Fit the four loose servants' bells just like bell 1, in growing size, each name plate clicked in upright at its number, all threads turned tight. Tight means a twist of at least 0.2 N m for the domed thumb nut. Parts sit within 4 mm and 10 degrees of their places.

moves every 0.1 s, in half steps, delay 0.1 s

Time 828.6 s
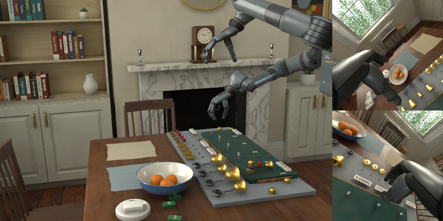C514 R564613667500600501400500493030t517524624i526570625m506570625r487540567e665560718 L553532593499600500600501503096t517513622i529394623m506393625r482393621e621508518

R500460500e500460500 L500460500e500462500
R500466500e502462499 L498466501e499464498
R500478500e501470498 L500476500e499468496
R500492500
hold
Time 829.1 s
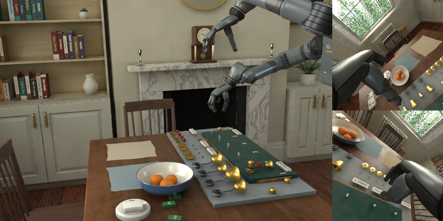C514 R564604667500600501400500493030t517524624i526570625m506570625r487540567e665549718 L553523593499600500600501503096t517513622i529394623m506393625r482393621e621497518

hold
hold
hold
hold
B500500495
B500500487
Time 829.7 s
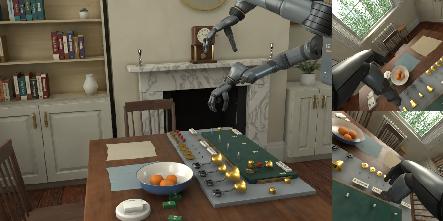C514 R564604667500600501400500493030t517524624i526570625m506570625r487540567e665549718 L553523593499600500600501503096t517513622i529394623m506393625r482393621e621497518

B500500478
L499500504 B500500471
R501500504 B500500464
B500500458
R502500501 L502498501 B500500452
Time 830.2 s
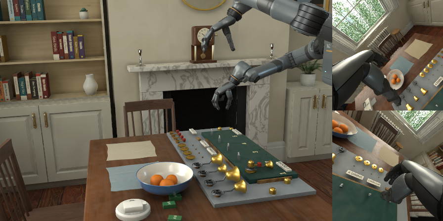C514 R572604681500600502400500503030t517524624i526570625m506570625r487540567e675549721 L554523609499600500600501493096t517513622i529394623m506393625r482393621e614497526

B500500446
B500500440
B500500436
L501500504 B500500431
R502498501 B501500427
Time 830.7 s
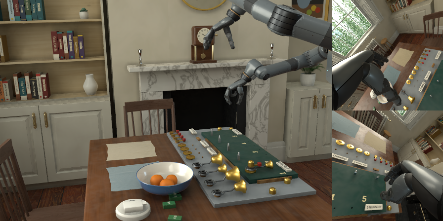C514 R594604708500600501403500525030t517524624i526570625m506570625r487540567e702549724 L560523642499600500596501472096t517513622i529394623m506393625r482393621e601497547

B501500423
B500500421
B500500418
B500500417
B500500416
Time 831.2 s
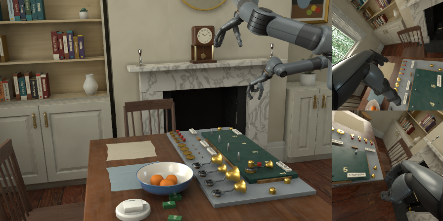C514 R632604736501600501415500552030t517524624i526570625m506570625r487540567e740549720 L580523684499600500583501445096t517513622i529394623m506393625r482393621e591497579

B500500416
B501500417
B501500419
R500500500 B500500421
B500500423
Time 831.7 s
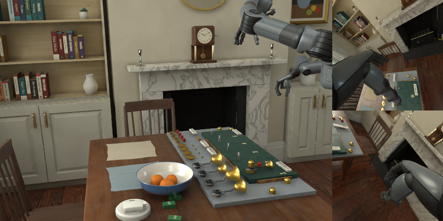C514 R679604752501600501435500576030t517524624i526570625m506570625r487540567e776549703 L613523718499600501562501421096t517513622i529394623m506393625r482393621e592497616

B500500426
B500500431
B500500436
B501500441
B501500447
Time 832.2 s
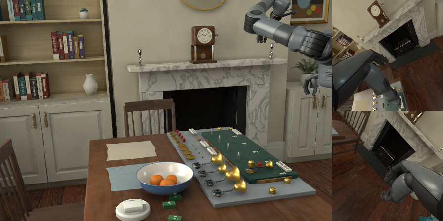C514 R722604754501600501458500591030t517524624i526570625m506570625r487540567e803549680 L649523738499600501539501408096t517513622i529394623m506393625r482393621e601497646

L498500499 B500500453
R498500499 B500500459
R498498499 L497498497 B500500466
B500500473
B500500480
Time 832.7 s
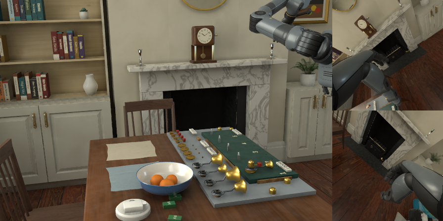C514 R747604749501600501473500596030t517524624i526570625m506570625r487540567e816549662 L672523745500600501524501403096t517513622i529394623m506393625r482393621e611497663

R496500501 B500500487
R496500501 L496500499
B504500500
L498500499 B513500501
B523500501
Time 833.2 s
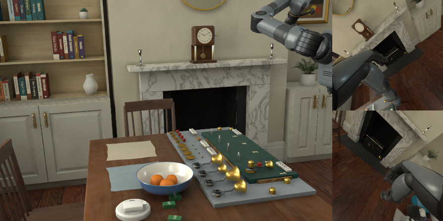C514 R751603749501600501476499597030t517524624i526570625m506570625r487540567e818549658 L676522747500600501520501402096t517513622i529394623m506393625r482393621e614497668

B532500500
R498506509 B540500499
B547500498
B553500498
B558500499
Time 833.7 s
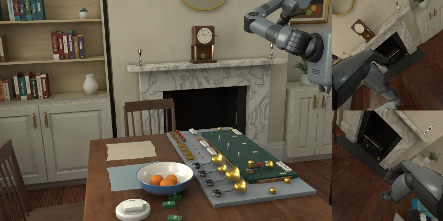C514 R746604770501600501476500597030t517524624i526570625m506570625r487540567e814549677 L672523768500600501521501402096t517513622i529394623m506393625r482393621e609497686

B562500499
L499502504 B563500500
B564500500
B563500500
B560500500
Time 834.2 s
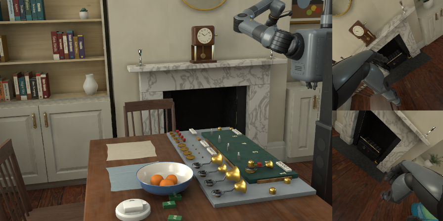C514 R739604804501600500476500597030t517524624i526570625m506570625r487540567e807549710 L665523802500600501521501402096t517513622i529394623m506393625r482393621e603497719

B555500500
B550500500
B544500500
B536500500
B528500500
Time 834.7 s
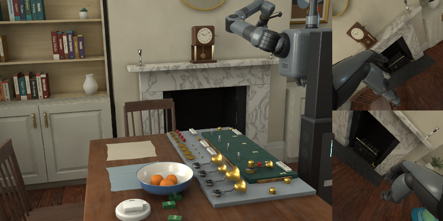C514 R733604831501600500476500597030t517524624i526570625m506570625r487540567e801549739 L659523830500600501521501402096t517513622i529394623m506393625r482393621e597497748

B519500500
B509500500
B501500503
B499500509
B500500516
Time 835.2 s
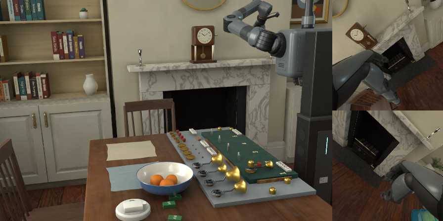C514 R732604838501600500476500597030t517524624i526570625m506570625r487540567e799549747 L658523836500600501521501402096t517513622i529394623m506393625r482393621e595497757

B500500524
R495502505 L493504506 B500500531
B500500537
B500500542
R499498496 B500500548
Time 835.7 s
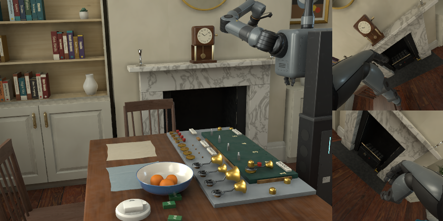C514 R715604842501600501465500594030t517524624i526570625m506570625r487540567e793549757 L641523832500600501531501405096t517513622i529394623m506393625r482393621e589497747

L499498496 B500500553
B500500558
R496500501500498500500 B500500563
B500500568
B500500572
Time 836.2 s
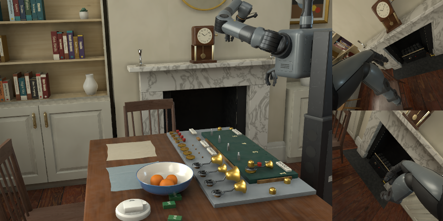C514 R680604844501600501445500584030t517524624i526570625m506570625r487540567e776549778 L611523818499600501551501414096t517513622i529394623m506393625r482393621e578497726

L499498496 B500500575
B500500578
B500500581
B500500583
R499500498 B500500584
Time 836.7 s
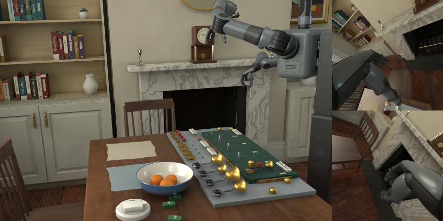C514 R635604835501600501423500564030t517524624i526570625m506570625r487540567e746549799 L576523790499600501574501432096t517513622i529394623m506393625r482393621e571497693

B500500584
B500500584
B500500584
B500500583
B500500581
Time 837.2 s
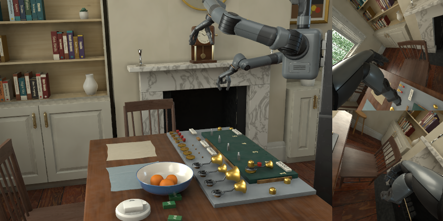C514 R590604811500600501407500537030t517524624i526570625m506570625r487540567e707549812 L548523750499600500591501459096t517513622i529394623m506393625r482393621e575497656

B500500578
B500500575
B499500572
B499500568
B500500563
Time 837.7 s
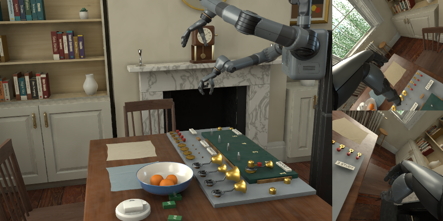C514 R559604778500600501400500509030t517524624i526570625m506570625r487540567e670549813 L536523707499600500599501487096t517513622i529394623m506393625r482393621e589497625

B501500558
R501500502 L501500502 B500500552
B500500547
B500500541
B500500535
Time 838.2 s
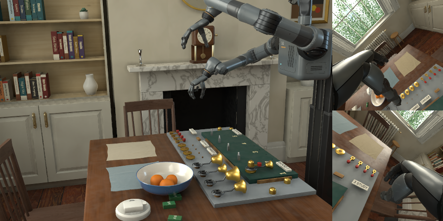C514 R543604750500600501401500488030t517524624i526570625m506570625r487540567e643549806 L535523676499600500600501507096t517513622i529394623m506393625r482393621e604497605

R501500502 L501498502 B500500528
B500500521
R501500504 B500500514
L499502504 B500500507
L501500504
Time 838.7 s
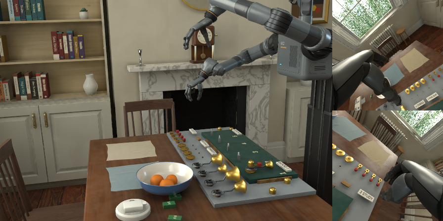C514 R538604738500600501402500479030t517524624i526570625m506570625r487540567e631549801 L536523663499600500599501516096t517513622i529394623m506393625r482393621e612497597

hold
R501500502500502500500
R500500500
hold
hold
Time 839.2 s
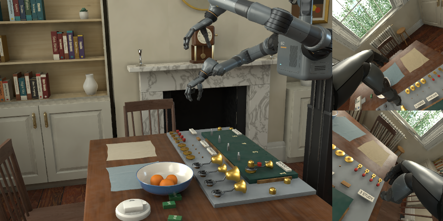C514 R538604738500600501402500480030t517524624i526570625m506570625r487540567e631549801 L536523663499600500599501516096t517513622i529394623m506393625r482393621e613497597

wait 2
Lr501508501
Lr503537497
Lr505562472
Lr504556453
Lr502529451
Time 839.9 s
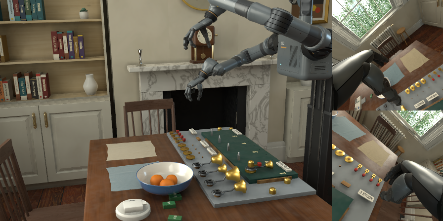C514 R538604738500600501402500480030t517524624i526570625m506570625r487540567e631549801 L536523663499600500599501516096t517513622i529394623m506393625r486445607e613497597

hold
Lr500500490
Lr500499497
L500502500
L499508504504500499500
L498518509510498497500r500500499
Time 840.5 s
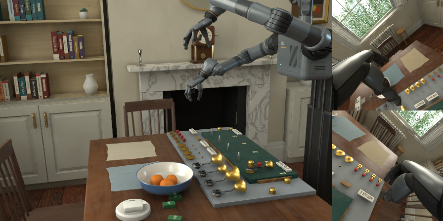C514 R538604738500600501402500480030t517524624i526570625m506570625r487540567e631549801 L536523663499600500599501516096t517513622i529394623m506393625r487460568e613497597

L495530514517498495500
L493544520525496493500e496526491
L490556525532492489500e497532488
L492564531540490487500e498544484
L493572537547486483500e499554482
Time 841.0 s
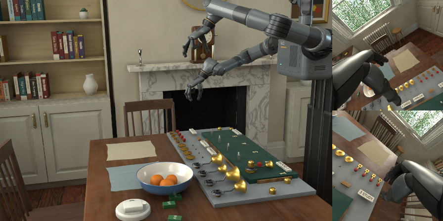C514 R538604738499600501402500480030t517524624i526570625m506570625r487540567e631549801 L535533669504598519598492519096t517513622i529394623m506393625r487460567e611503595

L494576539555482480500e499562482
L494578539562476477500e503570479
L495578536569468472500e508576477
L494578531574460466500e513584478
L487576522577452461500e519588478
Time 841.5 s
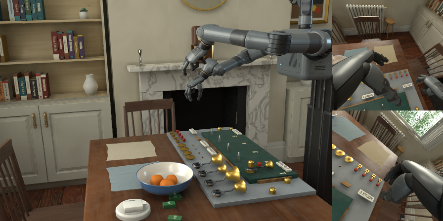C514 R538604738500600501402500480030t517524624i526570625m506570625r487540567e631549801 L533553681512572568588461525096t517513622i529394623m506393625r487460567e611521591

L484578510582444456500e527592478
L479584491582436452500e536596478
L473590470583430447500e546596480
L473604445584422443500e555596481
L477624419584414441500e564594483
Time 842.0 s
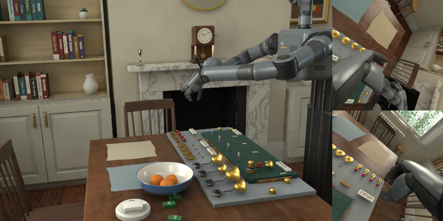C514 R538604738500600501402500480030t517524624i526570625m506570625r487540567e631549801 L527573682479504598548413514096t517513622i529394623m506393625r487460567e620546585

L489646393581408438500
L506664374580400436500
L523654374585394437500
L527610396594394442500
L517554431599400453500e539542517
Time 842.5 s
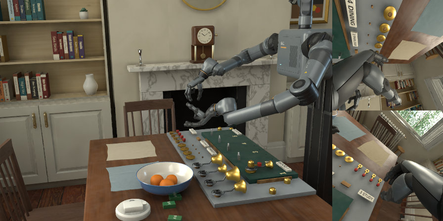C514 R538604738500600501402500480030t517524624i526570625m506570625r487540567e631549801 L524611651406482530504410457096t517513622i529394623m506393625r487460567e640570583

L509514463602410463500e518528520
L506492482602416469500e508522523
L511488495599420474500e502522524
L519492501595424475500e502520524
L524496506589428477500e502520524
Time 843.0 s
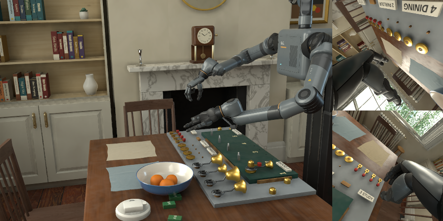C514 R538604738500600501402500480030t517524624i526570625m506570625r487540567e631549801 L528619637419530451543474413096t517513622i529394623m506393625r487460567e646578588

L528500513583432478500e502518524
L532502519577434478500e502516524
L534500520569438478500e502514522
L537502521562444477500e503512520
L535502522555448480500e503512518
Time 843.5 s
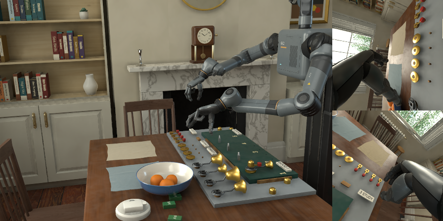C514 R538604738500600501402500480030t517524624i526570625m506570625r487540567e631549801 L538622641464583457588515456096t517513622i529394623m506393625r487460567e647583594

L532500521547452482500e502510516
L530500519539458484500e502508514
L525498518533464485500e502506514
L522498515528470487500e501506512
L520498511520476489500e500506508
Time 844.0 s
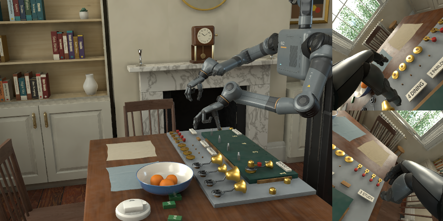C514 R538604738500600501402500480030t517524624i526570625m506570625r487540567e631549801 L548623648492599488600509504096t517513622i529394623m506393625r487460567e648586599

L515498509514482492500e500504506
L510498506509488494500e499502504
hold
L501500502502500499500
hold
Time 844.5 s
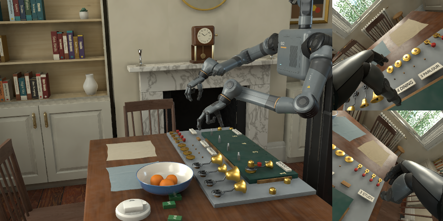C514 R538604738500600501402500480030t517524624i526570625m506570625r487540567e631549801 L552622650500600499598500519096t517513622i529394623m506393625r487460567e648587600

L500500500500500500500
hold
L500508500t500495501i500504501m500505500
L500526500t500490502i499510501m500511500
L502548499t500487502i499511501m500512500
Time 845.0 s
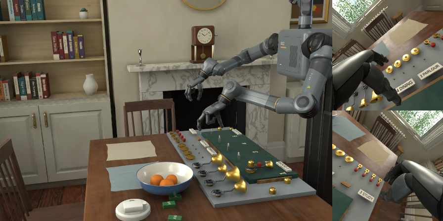C514 R538604738500600501402500480030t517524624i526570625m506570625r487540567e631549801 L552624650500600500598500519096t517511622i529397624m506396625r487460567e648587600

L501568498t500488501i499512500m500512500
L501578498i499511500m500512500
L502578499i499512500m500512500
L501566502500500500500i499512500m500512500e503504510
L500550500t500498498i499512500m500512500e498500507
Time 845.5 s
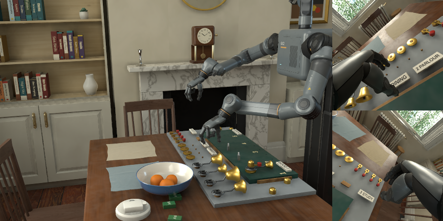C514 R538604738500600501402500480030t517524624i526570625m506570625r487540567e631549801 L552643650500600500598500519064t517496625i527416625m506415625r487460567e651589603

L500530500t500492499i499512500m500512500
L502512499t500490500i500505500m500510500
L502502499t500489500i499506500m500505500
Lt500489500m500503500
Lt500489500
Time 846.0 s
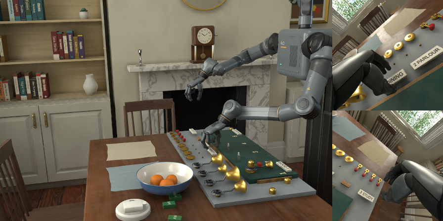C514 R538604738500600501402500480030t517524624i526570625m506570625r487540567e631549801 L552648650500600500598500519040t517486624i526429625m506430625r487460567e651590604

Lt500497499i500503499m500503499
Lt501487497i499508498m500508497r500500498
L500502500t500498500i500499500m500499500r500501500
L504510501498500499500t500495500i500501500m500501500r500501500
L507518502t499502501i500495501m500496502r500500501
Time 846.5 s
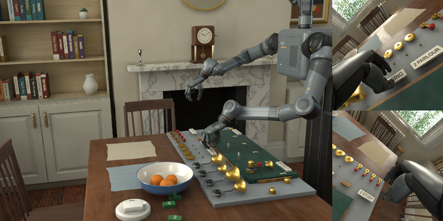C514 R538604738500600501402500480030t517524624i526570625m506570625r487540567e631549801 L552649650500600499598500519024t518474623i525434624m506434623r487460566e651590604

L504522501498498499500
L502522499
L500516500m500499500
L500512500
hold
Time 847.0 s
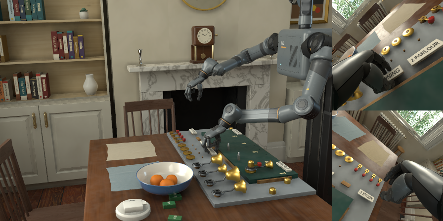C514 R538604738500600501402500480030t517524624i526570625m506570625r487540567e631549801 L553654650501600498598499520028t517475623i526431625m506431625r487460567e651590606

hold
Lm500501500
Lt500496500i500505500m500505500
hold
Li500505500m500505500
Lt500501500m500500499
Lt500495499i500503499m500503499r500500499
